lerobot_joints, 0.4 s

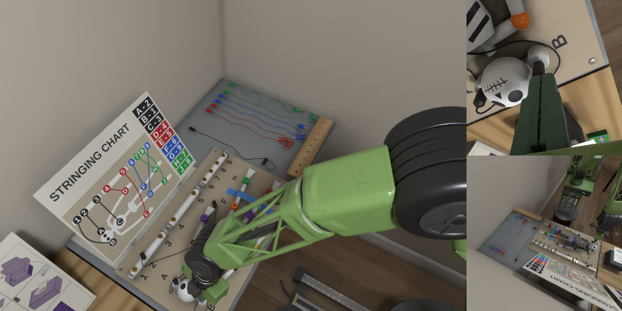R joints -19 42 103 20 29 111, 827 313 66, 7 20 -98, -95 32 0, 0. Torso joints 548. Base. Camera 646 474 979, 28 -54 -80, -89 -46 0
{"j1.pos": -19.4, "j2.pos": 41.8, "j3.pos": 103.3, "j4.pos": 20.0, "j5.pos": 29.0, "j6.pos": 110.9, "grip.pos": 0, "t1.pos": 548.1, "forward.pos": 0.0, "left.pos": 0.0, "turn_left.pos": 0.0}

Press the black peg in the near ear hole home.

{"j1.pos": -19.4, "j2.pos": 42.9, "j3.pos": 103.6, "j4.pos": 21.0, "j5.pos": 27.6, "j6.pos": 109.9, "grip.pos": 0, "t1.pos": 547.9, "forward.pos": 0.0, "left.pos": 0.0, "turn_left.pos": 0.0}
